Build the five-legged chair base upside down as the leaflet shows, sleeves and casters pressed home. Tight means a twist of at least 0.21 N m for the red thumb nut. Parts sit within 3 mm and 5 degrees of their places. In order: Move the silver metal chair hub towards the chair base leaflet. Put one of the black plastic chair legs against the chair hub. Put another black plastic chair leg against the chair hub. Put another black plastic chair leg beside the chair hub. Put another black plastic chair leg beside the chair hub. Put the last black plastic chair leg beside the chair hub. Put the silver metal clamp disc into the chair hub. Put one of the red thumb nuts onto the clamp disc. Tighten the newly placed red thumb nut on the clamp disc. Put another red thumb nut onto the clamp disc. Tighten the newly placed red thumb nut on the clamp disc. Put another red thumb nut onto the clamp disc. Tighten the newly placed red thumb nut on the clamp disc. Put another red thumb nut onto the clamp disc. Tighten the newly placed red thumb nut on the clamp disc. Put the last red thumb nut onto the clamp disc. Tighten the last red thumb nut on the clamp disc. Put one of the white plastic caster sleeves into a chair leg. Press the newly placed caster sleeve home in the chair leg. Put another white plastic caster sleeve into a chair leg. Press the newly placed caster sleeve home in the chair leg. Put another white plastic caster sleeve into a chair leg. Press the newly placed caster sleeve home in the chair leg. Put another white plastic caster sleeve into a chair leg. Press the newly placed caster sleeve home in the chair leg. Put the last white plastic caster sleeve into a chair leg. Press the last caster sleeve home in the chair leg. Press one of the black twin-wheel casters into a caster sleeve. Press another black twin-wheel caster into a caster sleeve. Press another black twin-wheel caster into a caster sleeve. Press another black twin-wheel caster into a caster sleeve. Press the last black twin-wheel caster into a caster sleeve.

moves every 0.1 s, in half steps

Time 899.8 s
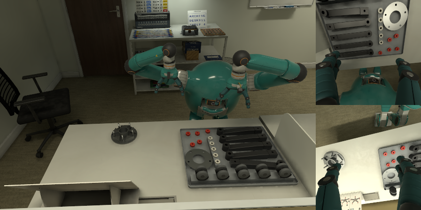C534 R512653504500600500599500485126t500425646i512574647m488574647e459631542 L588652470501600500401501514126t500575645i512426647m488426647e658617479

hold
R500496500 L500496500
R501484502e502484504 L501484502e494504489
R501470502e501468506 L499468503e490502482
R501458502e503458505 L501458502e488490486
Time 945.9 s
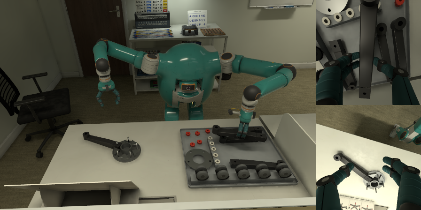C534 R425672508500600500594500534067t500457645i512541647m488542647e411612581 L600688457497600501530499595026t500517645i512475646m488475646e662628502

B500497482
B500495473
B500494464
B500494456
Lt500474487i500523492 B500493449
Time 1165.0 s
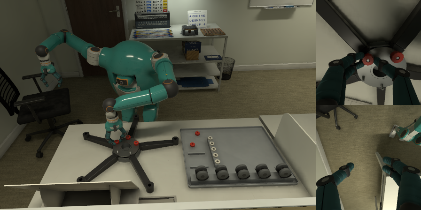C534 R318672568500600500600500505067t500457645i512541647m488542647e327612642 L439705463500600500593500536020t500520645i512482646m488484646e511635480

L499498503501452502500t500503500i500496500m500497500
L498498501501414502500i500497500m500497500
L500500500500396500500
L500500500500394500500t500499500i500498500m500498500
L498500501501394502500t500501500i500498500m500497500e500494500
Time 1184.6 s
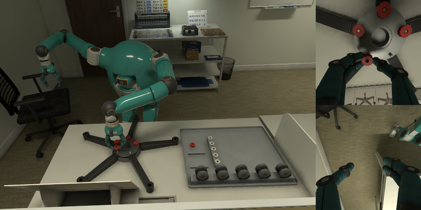C534 R318672568500600500600500505067t500457645i512541647m488542647e327612642 L443700447500600499599500485018t500518645i512481647m488483647e509630480

L502522499
L500518500
L498520501
L500524500
L502514499
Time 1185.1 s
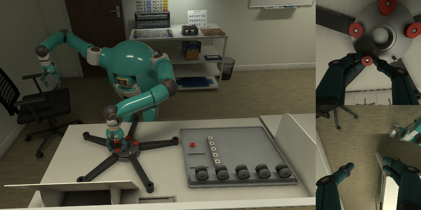C534 R318672568500600500600500505067t500457645i512541647m488542647e327612642 L443705447499600499599501484018t500517645i512481646m488483646e510633480

Lt500486495m500512496
Lt500484494i500512496m500513495
Lt500483493i500514495m500515495
L502506499500506500500t500479490i500517493m500518493
L502506499500544500500t500475488i500520492m500521491
L501506497499584498500t500475487i500520492
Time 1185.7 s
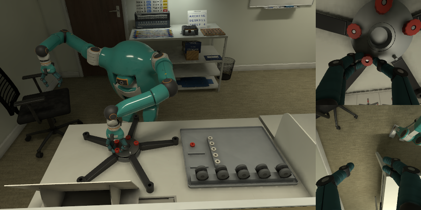C534 R318672568500600500600500505067t500457645i512541647m488542647e327612642 L443705447498600499596502471017t500517645i512482646m488483646e510634480

L501506497499600498500m500522491
L499506498499604498500
L499506498499606498500
L497506499499606498500
L497506499501606497500e491500500
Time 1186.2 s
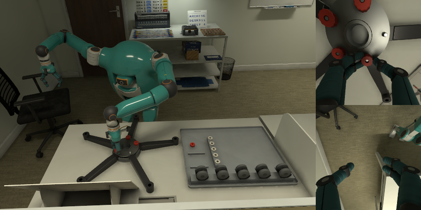C534 R318672568500600500600500505067t500457645i512541647m488542647e327612642 L442705446498600500531501405017t500517645i512482646m488483646e509635479

L497506499499606498500
L497506499499606498500
L498506501499606498500
L498506501500606500500
L498506501500604500500
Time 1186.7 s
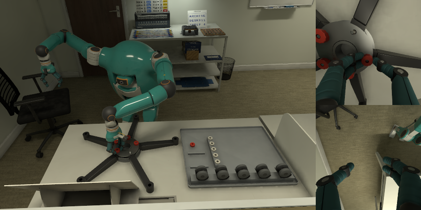C534 R318672568500600500600500505067t500457645i512541647m488542647e327612642 L442705447499600502437501422017t500517645i512482646m488483646e507635479

L499506503499604498500
L499506503499606498500
L499506503499606498500
L499506503500606500500
L500506504500606500500e500496500
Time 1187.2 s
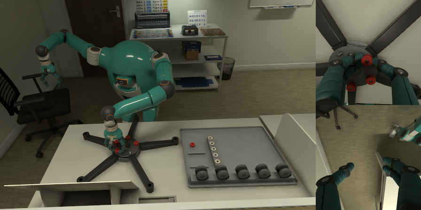C534 R318672568500600500600500505067t500457645i512541647m488542647e327612642 L441705447501600501400501510017t500517645i512482646m488483646e507636479

L500506504500606500500
L502506504500606500500
L502506504500606500500
L501506502500606500500
L501506502500606500500
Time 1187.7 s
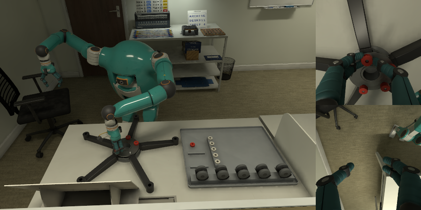C534 R318672568500600500600500505067t500457645i512541647m488542647e327612642 L442705448502600499454501589017t500517644i512482646m488483646e508635479

L503506501499604498500
L503506501499604498500
L503506501502606499500
L503506501502606499500
L502506499500606500500
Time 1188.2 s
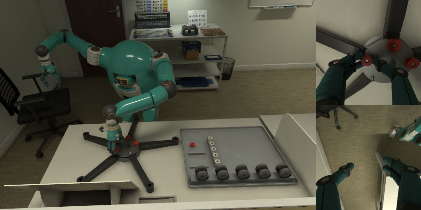C534 R318672568500600500600500505067t500457645i512541647m488542647e327612642 L442705448501600498548501588017t500517644i512482646m488483646e509636480

L502506499500600500500e504496500
L502506499500562500500
hold
L501506502502504499500
hold
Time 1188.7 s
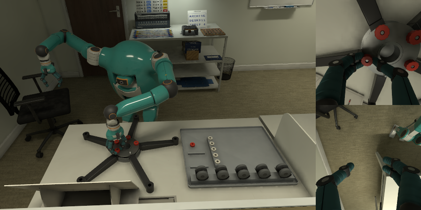C534 R318672568500600500600500505067t500457645i512541647m488542647e327612642 L443705447499600498582502557017t500516644i512482646m488483646e510635480

Lt500481492i500516494m500517493
L500504500t500493498i500506499m500506499
L499500498502498499500t500501500i500499500m500499500
L497498499504498498500t500502500i500498500m500498500
L497496499504490498500t500503500i500497500m500497500
L497496499503454501500t500503500i500496500m500496500
